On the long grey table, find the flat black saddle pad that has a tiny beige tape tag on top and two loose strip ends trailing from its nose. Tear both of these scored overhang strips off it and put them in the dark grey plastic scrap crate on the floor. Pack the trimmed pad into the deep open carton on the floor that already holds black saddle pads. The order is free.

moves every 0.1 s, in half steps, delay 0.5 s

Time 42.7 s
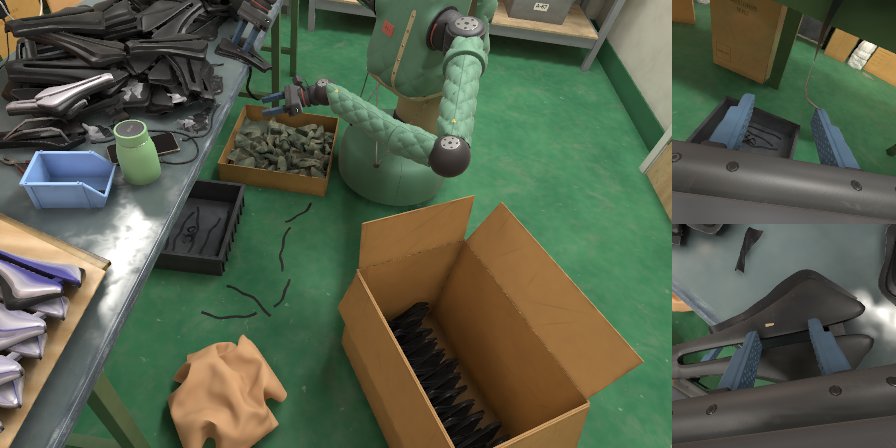C547 R435686614455579459432499573050e431614756 L459719589403524492490492599060e600696506

hold
hold
hold
hold
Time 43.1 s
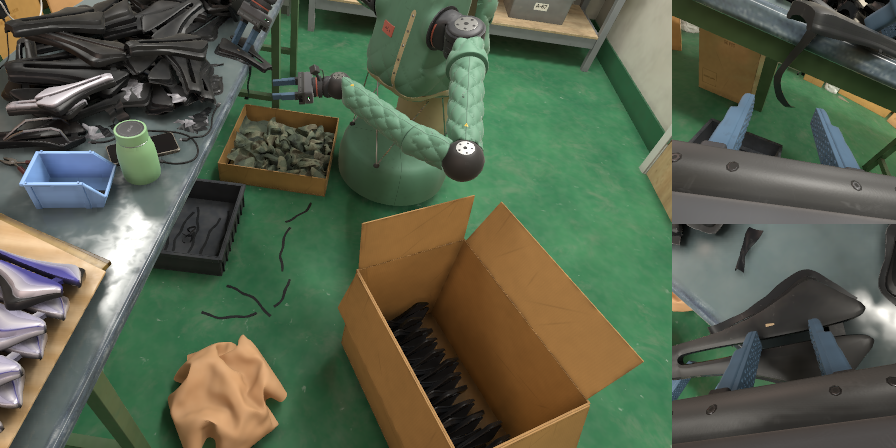C547 R435686614455579459432499573050e431614755 L465708591401512495494488599060e608698505

L499498503
hold
hold
hold
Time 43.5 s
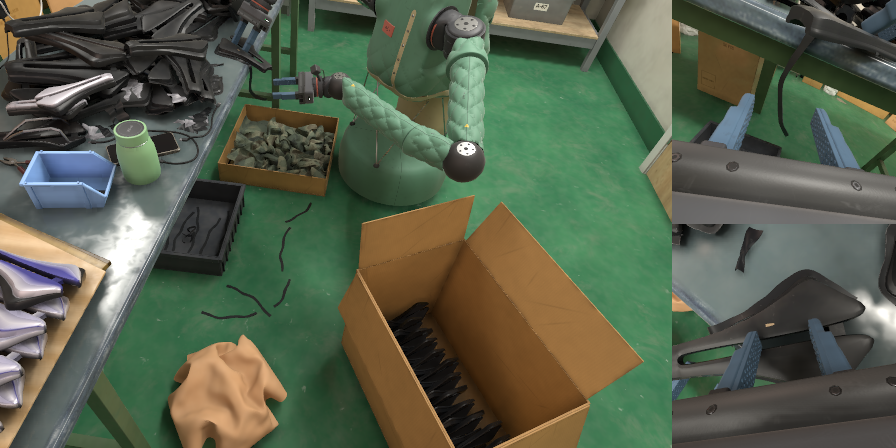C547 R435686614455579459432499574050e431614755 L465708591401511495494488599060e608698505

hold
hold
hold
hold
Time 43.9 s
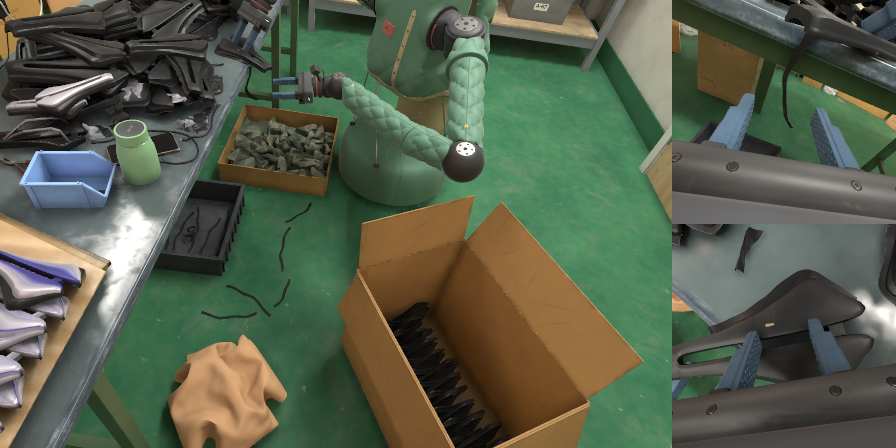C547 R435686614455579459432499574050e431614755 L465708591401511495494488599060e608699505

hold
hold
hold
hold
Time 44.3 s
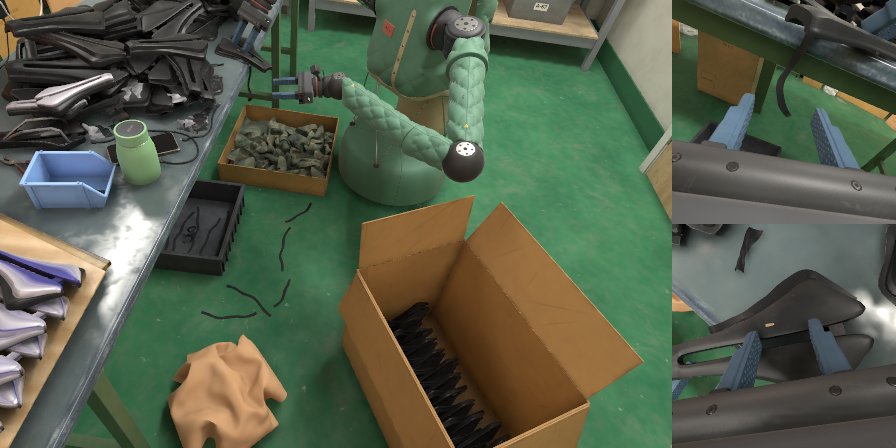C547 R435686614455579459432499574050e431614755 L465708591401511495494488599060e607699505

hold
hold
hold
hold
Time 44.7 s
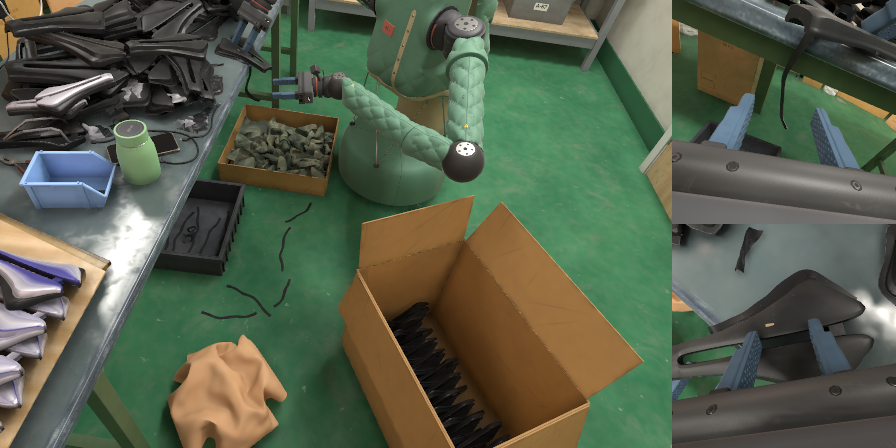C547 R435686614455579459432499574050e431614755 L465708591401511495494488599060e607699505

hold
hold
hold
hold
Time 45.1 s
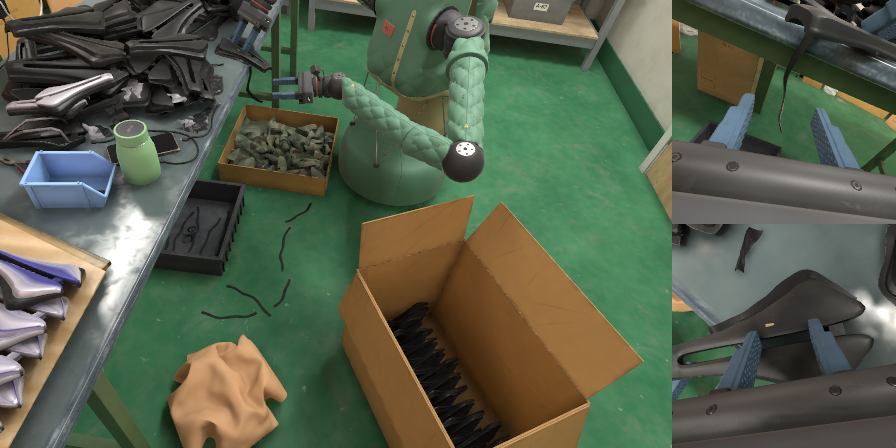C547 R435686614455579459432499574050e431614755 L465708591401511495494488599060e607699505

hold
hold
hold
hold
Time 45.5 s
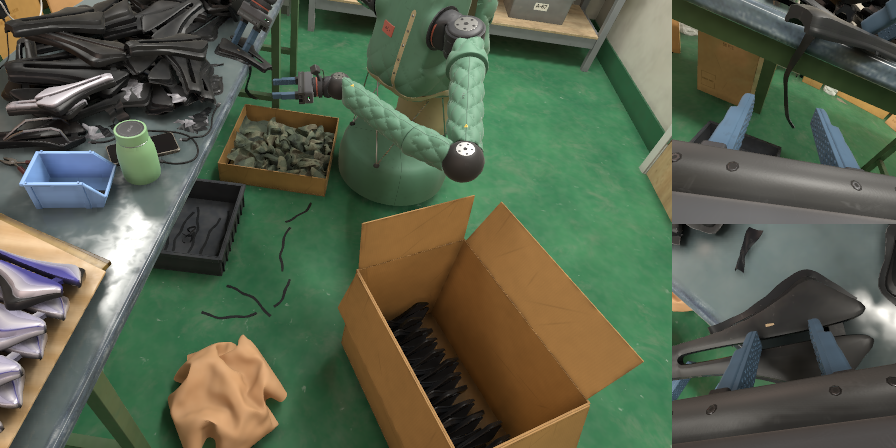C547 R435686614455579459432499574050e431614755 L465708591401511495494488599060e607699505

hold
hold
hold
R502508499 L478500501e475502505
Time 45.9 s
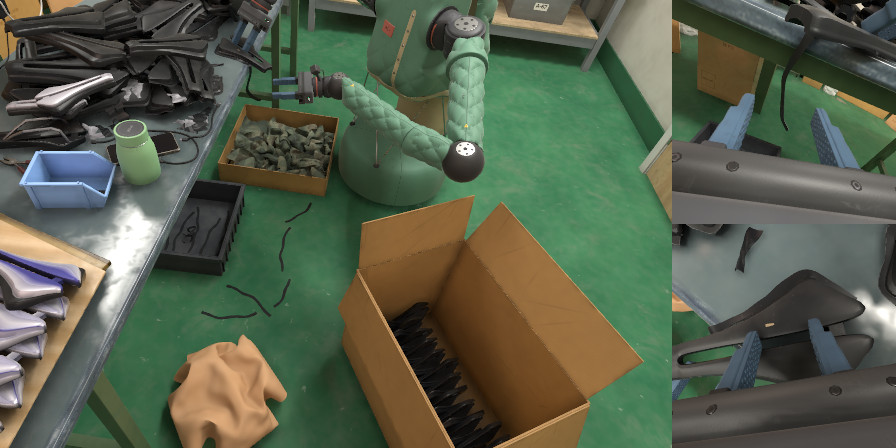C547 R435686614455579459432499574050e431614755 L465708591401511495494488599060e607699505

R502512499 L454502501e456500507
R499518498 L439504498e448504510
R499522498 L434506499e444506512
R498528497 L439506498
R497532495 L443504498
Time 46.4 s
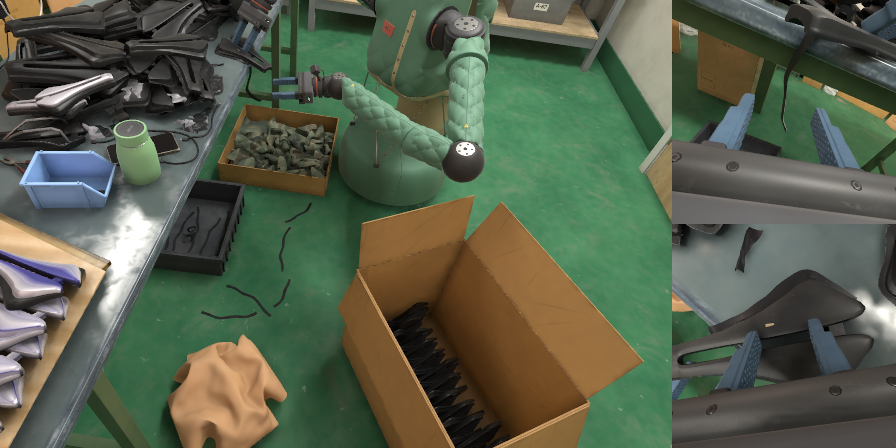C547 R435686614455579459432499574050e431614755 L463708591401511495494488599060e606699505

L450504497
L457504497e466502508
L476500498
hold
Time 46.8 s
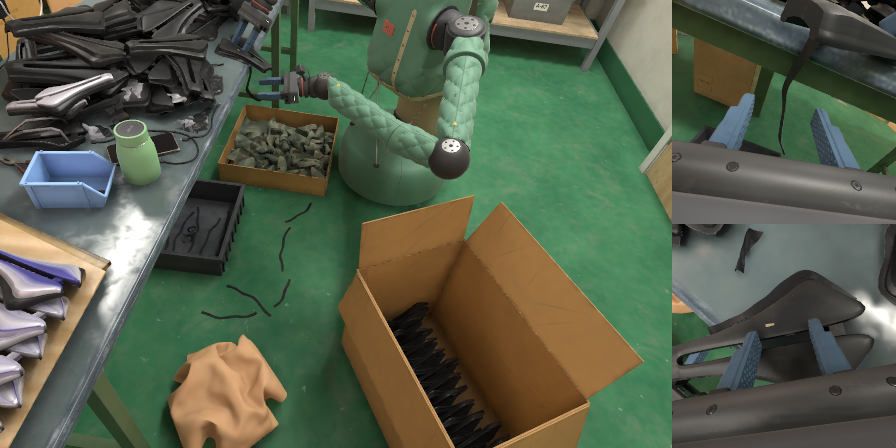C547 R435686613453578459432498574050e431614755 L450709591401511495494488599060e595699507

hold
L503498501500500500460
L500498500500500500460
L500498500500500500460
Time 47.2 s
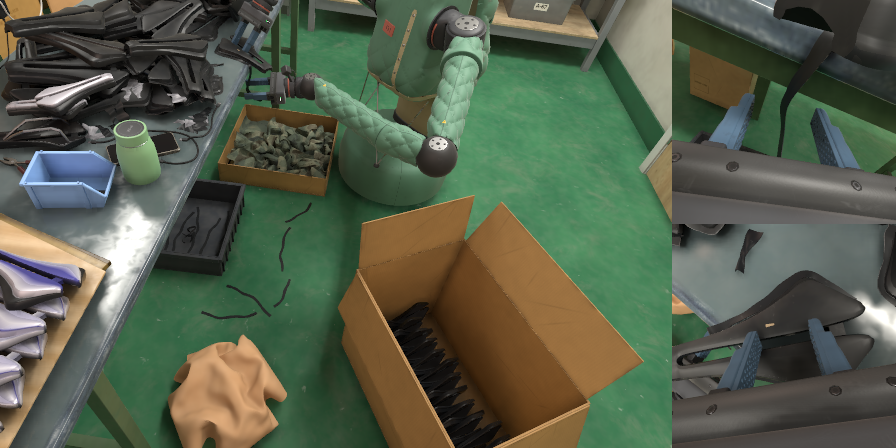C547 R435686613453578459432498574050e431614754 L441711591401511495494488599060e588700509

L500498500500500500460
L501498502500500500467
hold
L502496499
hold
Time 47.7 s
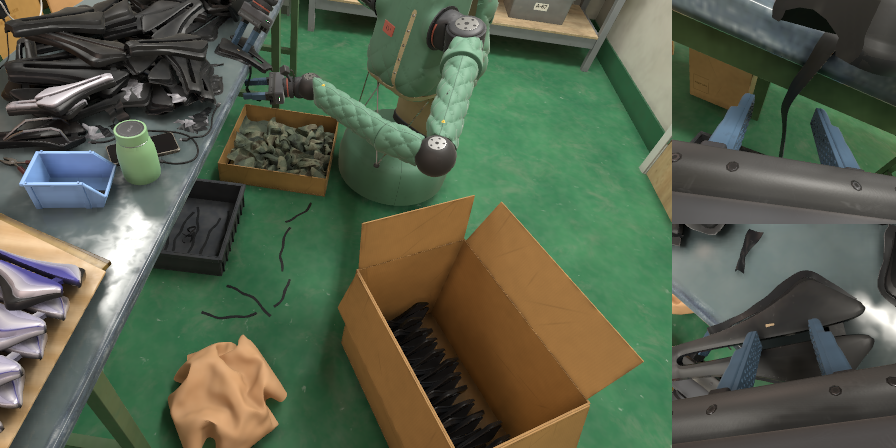C547 R435686613453578459432498574050e431614754 L441711591401511495494488599043e588700509

hold
hold
hold
hold
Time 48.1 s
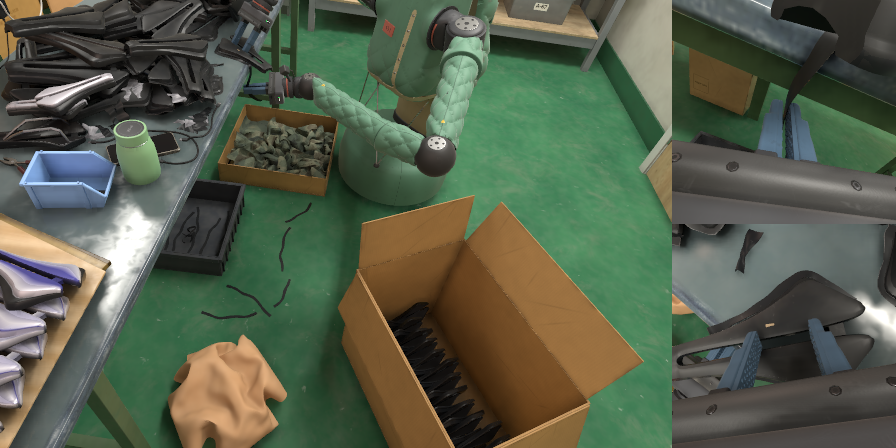C547 R435686613453578459432498574050e431614754 L441711591401511495494488599002e588700509

hold
hold
L502498499500498500500
L509502492500494493500
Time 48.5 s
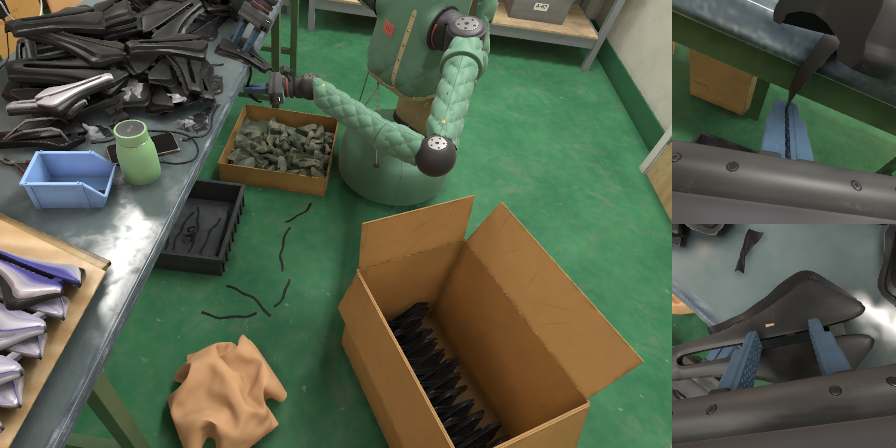C547 R435686613453578459432498574050e431614754 L441710591401511495494488599002e588700509

L516506484500488484500
L524508474501482478500
L530510471501478474500e496454493
L533512469502478471500e494448494
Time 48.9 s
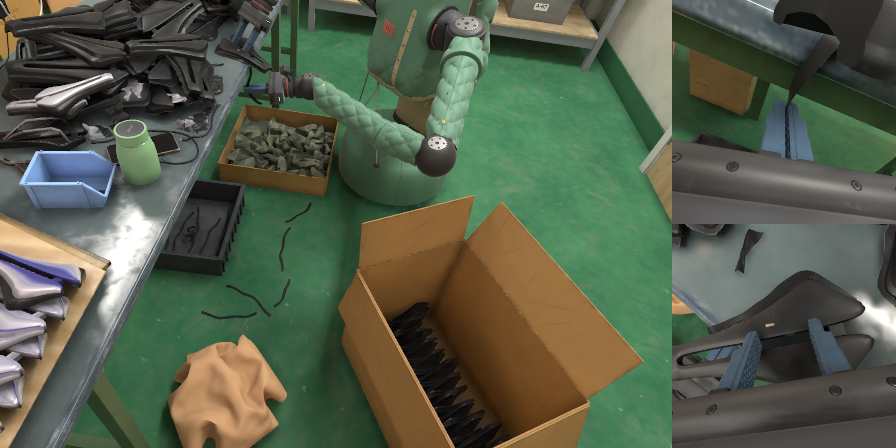C547 R435686613453578459432498574050e431614754 L441710591401511495494488599002e588700509

L532512467501478469500
L534514466501476469500
L535512468500476472500
L538514466500478472500e496468498
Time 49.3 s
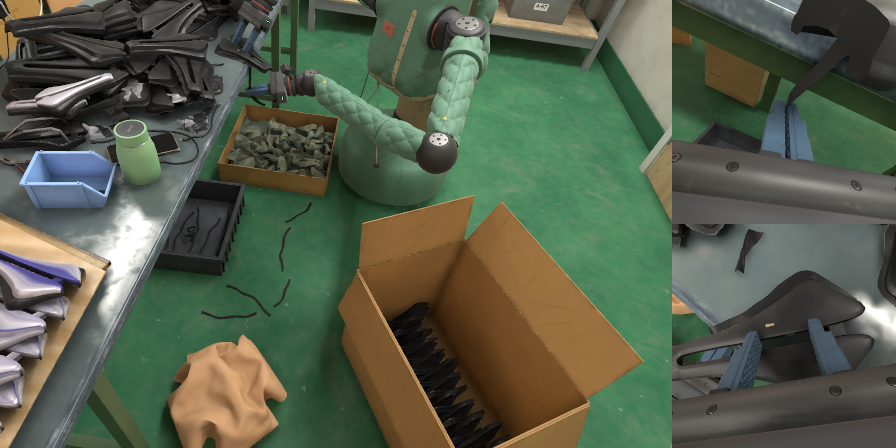C547 R435686613453578459432498574050e431614754 L445712587404523485483489598002e588693508

L544516460502478471500
R496532498 L547518457501478474500
L548520451501480478500
L549524449503484482500e534494492
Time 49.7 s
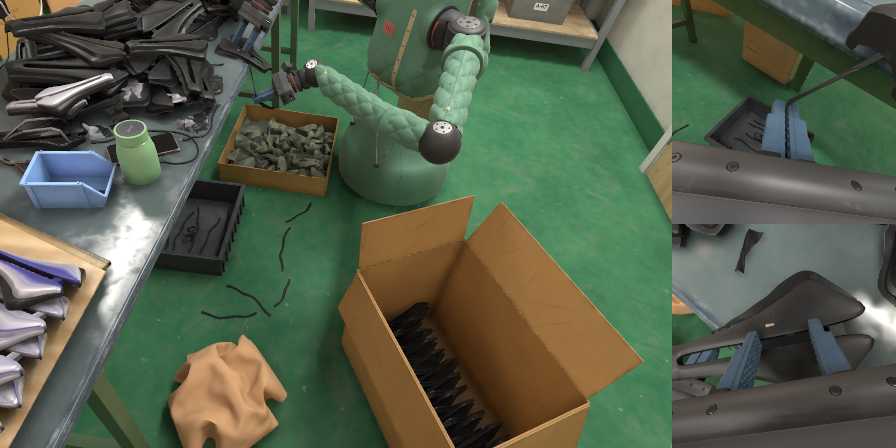C547 R435686613453578459432498574050e431614754 L452715580414542471465495594002e587684507

R491534505 L545524451503486485500e540492489
L545518458502488487500
L545522458500488488500
L548524451500488488500
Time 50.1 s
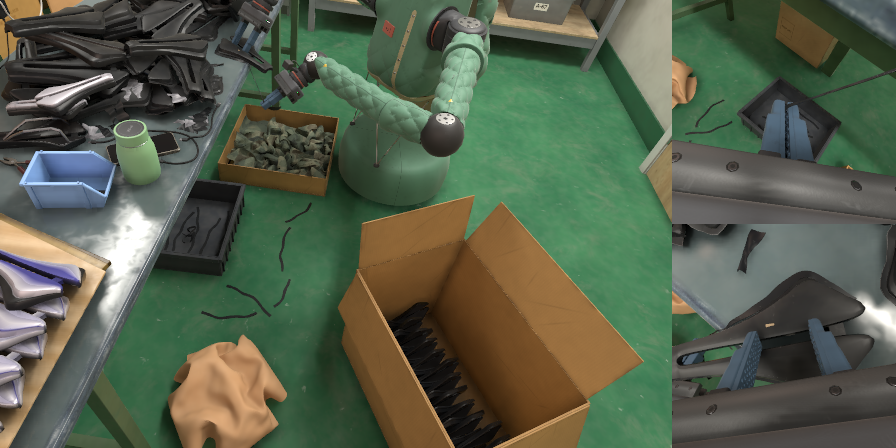C547 R436686612454578457431499573050e431615754 L460716574427555460453502588002e589679506

L546518455501490490500e544500493
L549522453503490489500e547496493
R494534506 L539512463502492492500
L522502482500496496500
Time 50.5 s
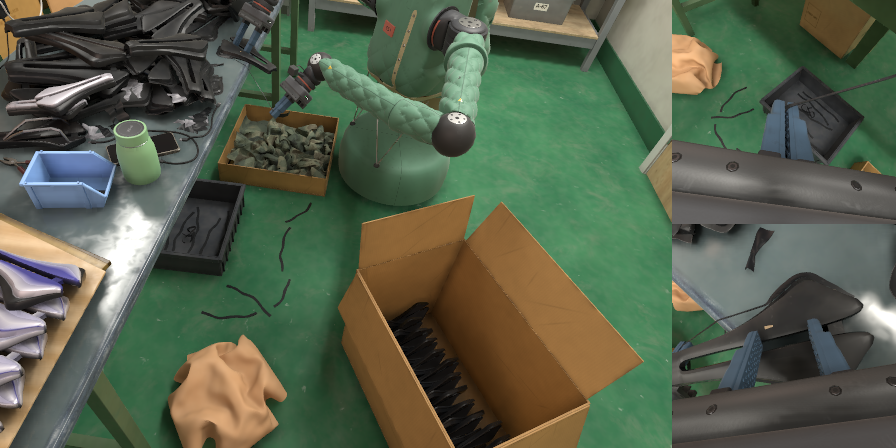C547 R437686612455578456430500571048e430615755 L469718565435562455447506585002e597678504

hold
hold
hold
hold
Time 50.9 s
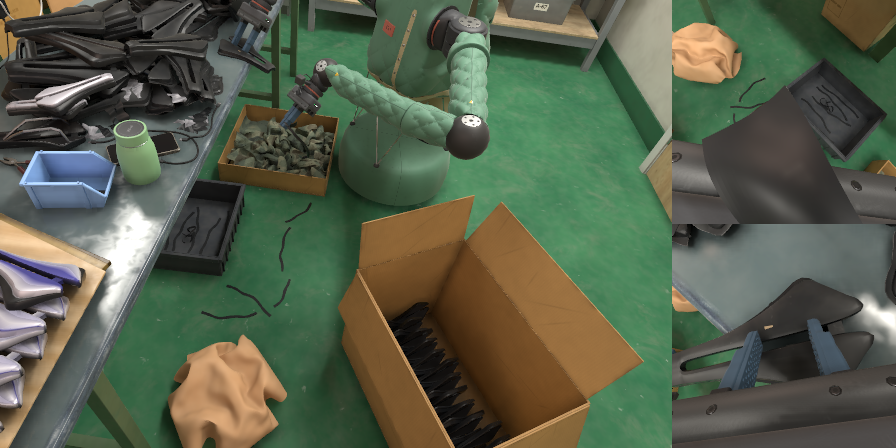C547 R435686612455578456430500572048e431616756 L478722556442566452443509581001e606677503

hold
L498498501
hold
hold
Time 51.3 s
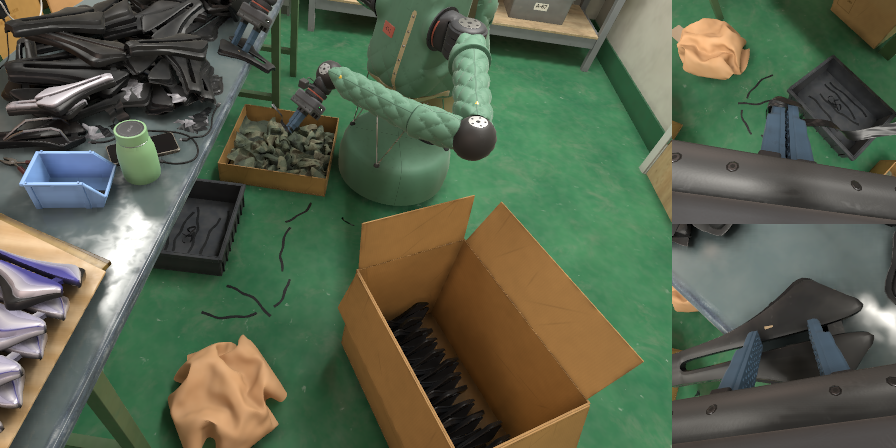C547 R435686612455578456430500572048e431616756 L479722555444567451442510581001e607677502

L499498503
hold
hold
hold
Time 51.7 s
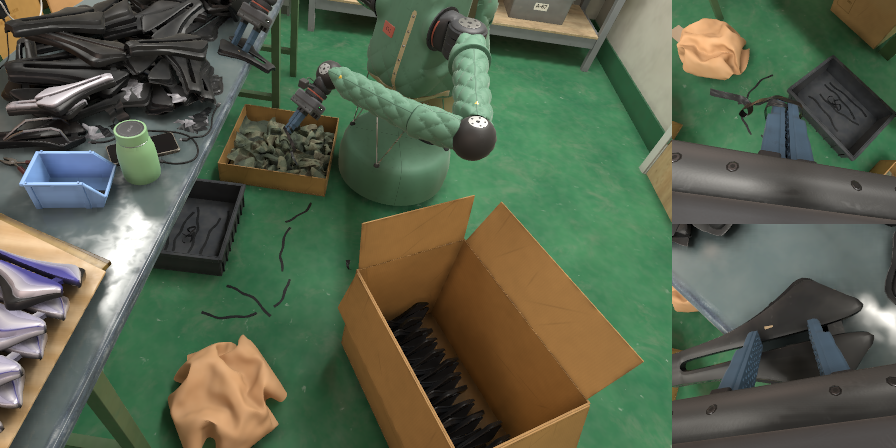C547 R435686612455578456430500572048e431616756 L479722554444567451442510581001e607677502

hold
hold
hold
hold
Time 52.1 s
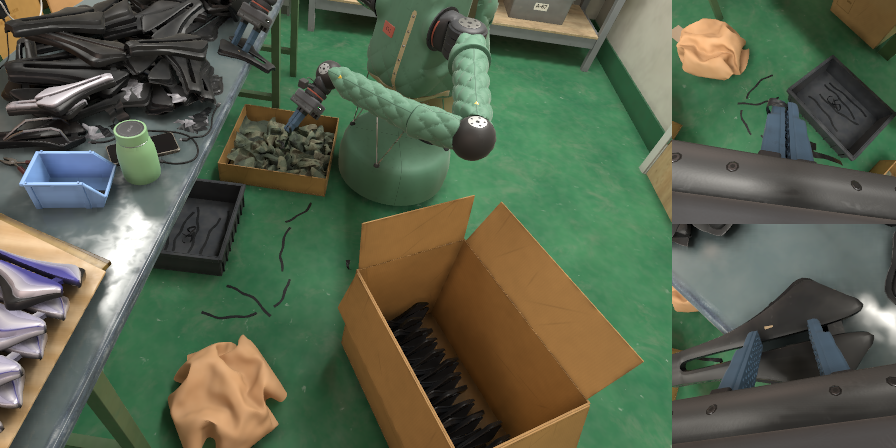C547 R435686612455578456430500572048e431616756 L479722555444567451442510581001e607677502

hold
hold
hold
hold
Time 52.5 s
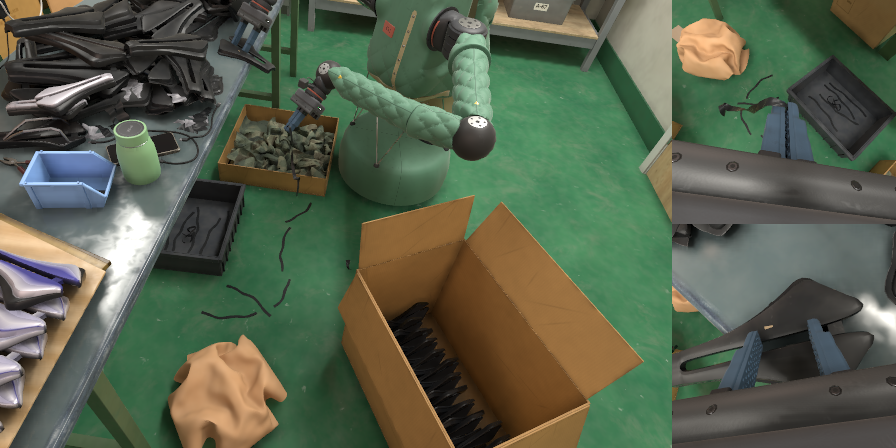C547 R435686612455578456430500572048e431616756 L479722555444567451442510581001e607677502

hold
hold
hold
hold
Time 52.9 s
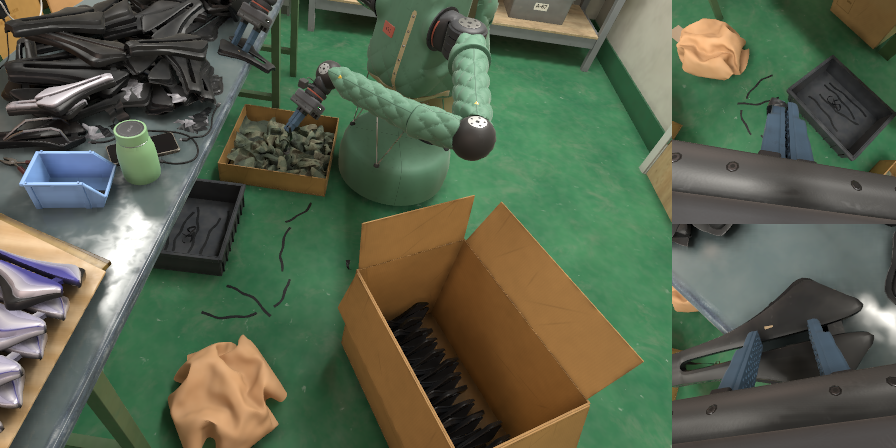C547 R435686612455578456430500572048e431616756 L479722555444567451442510581001e607677502

hold
hold
hold
hold
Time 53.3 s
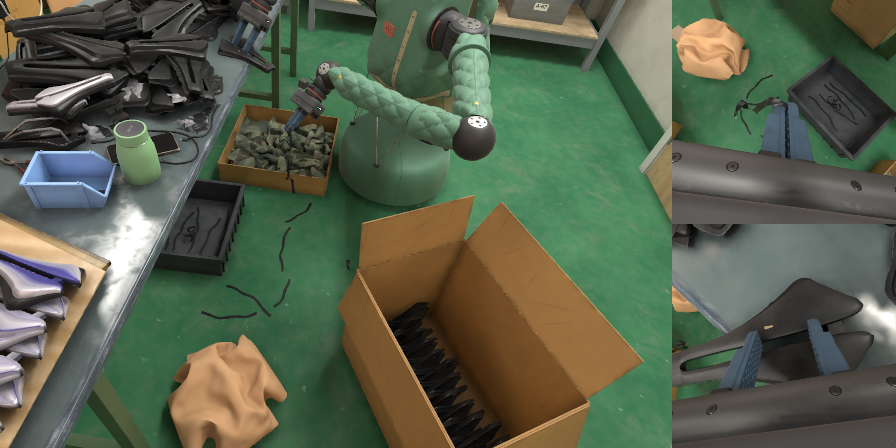C547 R435686612455578456430500572048e431616756 L479722555444567451442510581001e607677502

hold
hold
hold
hold
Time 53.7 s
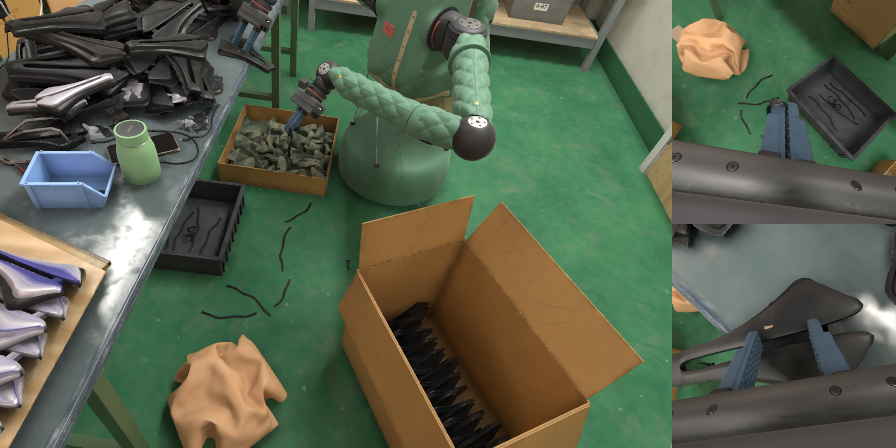C547 R435686612455578456430500572048e431616756 L479722555444567451442510581001e607677502

hold
hold
hold
hold
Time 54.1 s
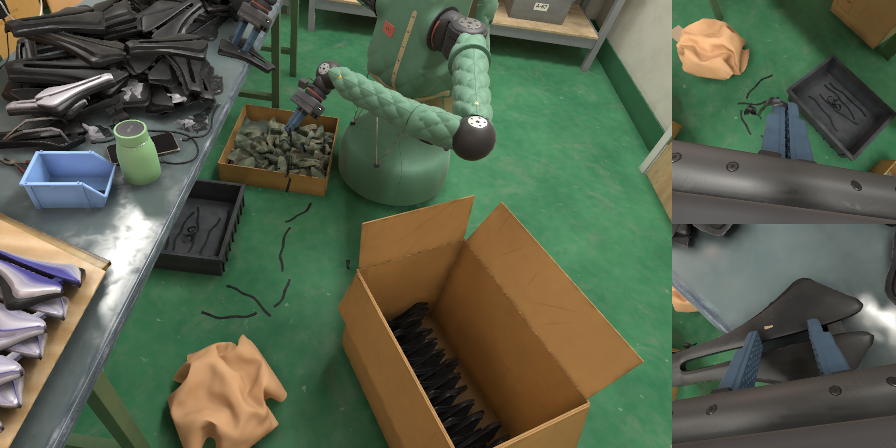C547 R435686612455578456430500572048e431616756 L479722555444567451442510581001e607677502

hold
hold
hold
hold
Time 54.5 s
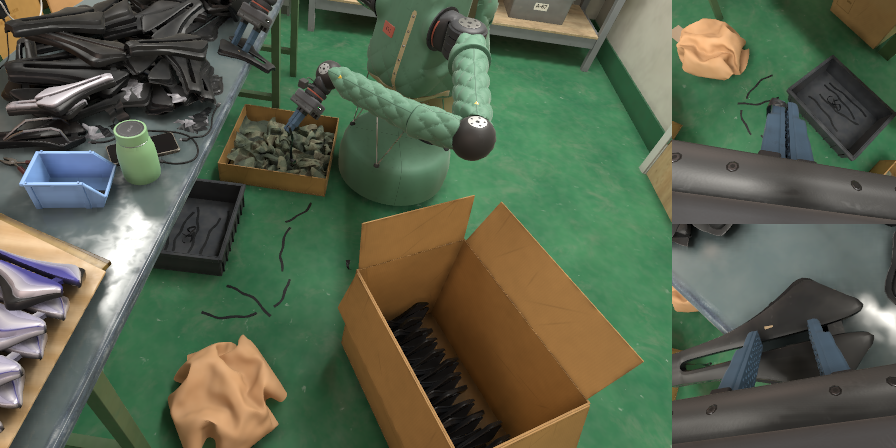C547 R435686612455578456430500572048e431616756 L479722555444567451442510581001e607677502

hold
hold
hold
hold
